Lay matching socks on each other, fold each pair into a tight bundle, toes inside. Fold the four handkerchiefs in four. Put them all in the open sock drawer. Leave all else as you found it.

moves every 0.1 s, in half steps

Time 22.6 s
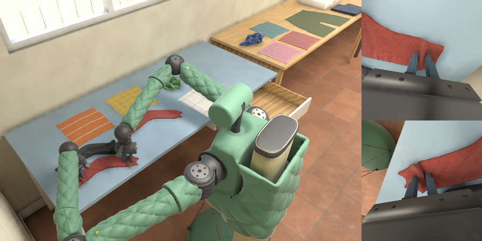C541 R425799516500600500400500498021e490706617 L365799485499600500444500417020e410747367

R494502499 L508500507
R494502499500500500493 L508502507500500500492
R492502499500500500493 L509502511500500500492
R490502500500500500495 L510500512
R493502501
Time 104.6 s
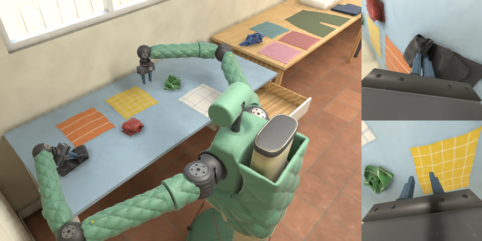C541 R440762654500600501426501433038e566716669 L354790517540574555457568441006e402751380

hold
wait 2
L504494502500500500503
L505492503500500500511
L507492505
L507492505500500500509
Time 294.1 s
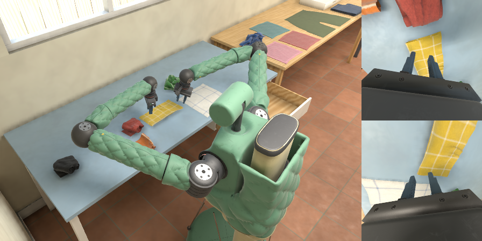C541 R495781627483597515405480523033e618713670 L447777599492599510470488595033e394715481

R495496491502468493503 L483498527495536497503
R491496489502468493500 L481498531495536497500
R490496488502468493500 L481496533495536497500
R490494485502468493500 L482496535493536495500e509518539
R489494486502466493504 L485498535493538495504e511516542
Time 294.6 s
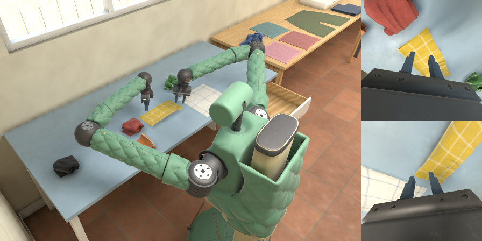C541 R493780625486598512401486495036e614712670 L443777607499600506502494600036e395720487

R489496486502468493500 L486498534493536495500
R487496484502468493500e467490501 L488498533495536497500
R486496486502468493500e467488501 L493496529495536497500
R486496486502468493504 L497496525495536497504
R485496484502466493500 L503496523493536495500
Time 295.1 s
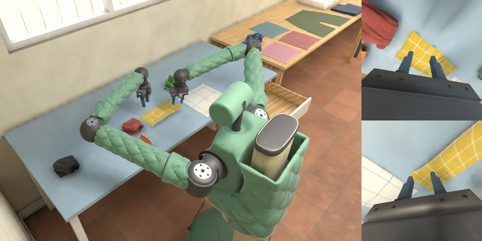C541 R490780622488599511405492469044e608709670 L440777615504600499531499595044e398722496

R482496484502466493503 L510498522493536495500
R468500477503466495500 L525502531496536495500
R455502470505466496500e429486498 L540510540498536494505e527520565
R444506466503468497500e417486495 L550514542497534493500e531522567
R442506467503470497503e419490496 L550516537498530494500e530526563
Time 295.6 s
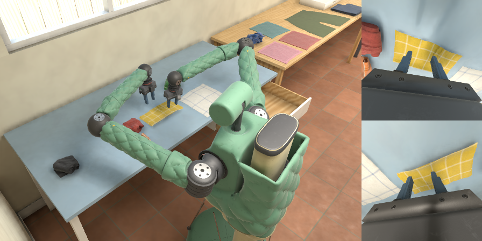C541 R480781616490599510420498439047e594706670 L447779625508599492562501579049e403726509

R451506475503476497500 L544516526499524496500e523526548
R467504481502484499500 L534510516499516496500
R483500488500492500500 L521502506500508497500
hold
R500496497
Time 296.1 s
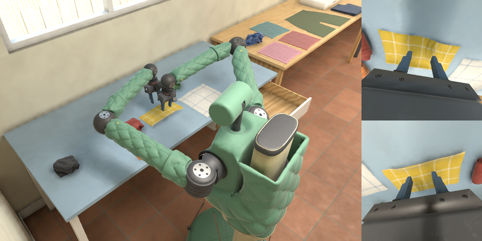C541 R472783613490599510429500430050e585704669 L455782630510599490572500570049e406728516

hold
hold
hold
R499498498 L499498498
hold
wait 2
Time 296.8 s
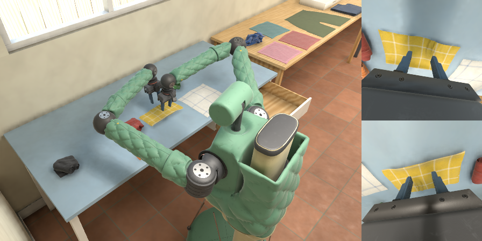C541 R472783613490599509429500430050e584705669 L454782630510599490571500570049e406729516

R499508498 L500508497
R497520503500498500500 L497520497500498500500
R494534505500496500500 L496534498500496500500
R494544505500496500500 L494544499500496500500
R494550502501494502500e481526505 L496550498500496500500e501532507
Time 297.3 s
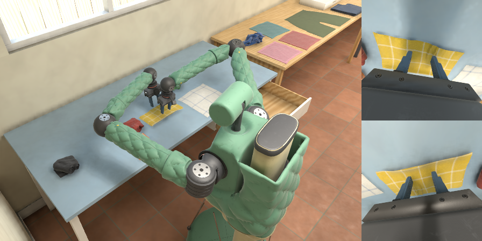C541 R471791614490599509431500428050e583708670 L453790630510599490570500572049e406733516

R494548502 L496548498500494500500e502528509
R497540500 L499538496
R500528497500498500500 L500528497
R500512497 L500514497
hold
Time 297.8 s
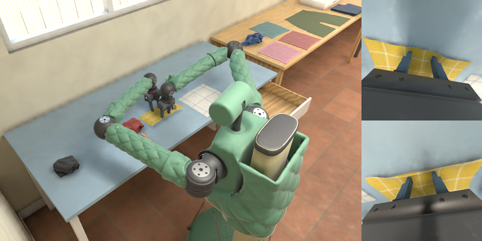C541 R470799614489599509432500426050e581712671 L453799630511599490568500573049e405737516

R502498499
hold
hold
R500500497 L500500497
R500504497 L500504497
L502506496
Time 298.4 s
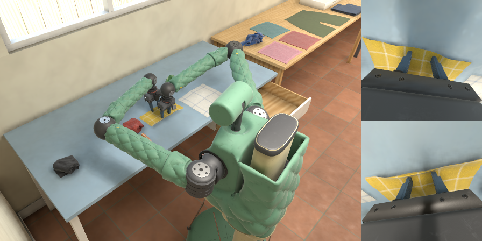C541 R470799615489599509432500426050e581712671 L453799630511599490568500573049e405737516

R500506497 L502506496
L502508496
hold
L502506499
hold
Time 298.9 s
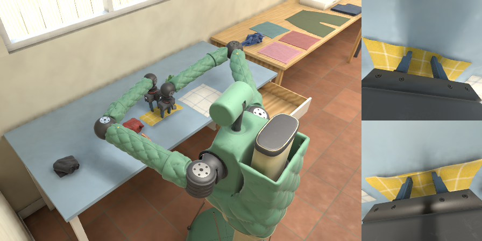C541 R470799615489599510432500426050e581712671 L453799630510599490568500573049e405737516

R500504497
R500504497500500500493 L500506497502500499495
hold
L502504496
hold
R502506499500500500495 L503504497500500500494
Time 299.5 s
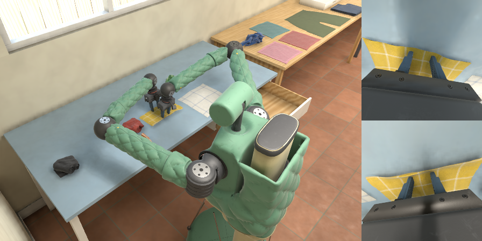C541 R470799614490599510432500426043e581712671 L453799630510599491568500573044e405738516

hold
R500504497500502500495 L502506499500500497495
L500506497
R499504498500500500494 L500504497500500500494
L500506497500500500500
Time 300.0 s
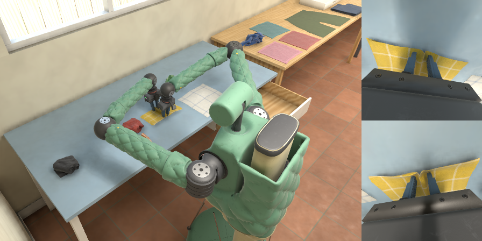C541 R470799614490599510432500427028e580712671 L453799630510599490568500573028e405738516

R502504499500500500495 L502506496502500499495
hold
R500506497500500500494 L500504497500500500494
hold
R500504497500500500494 L503506497499500498494
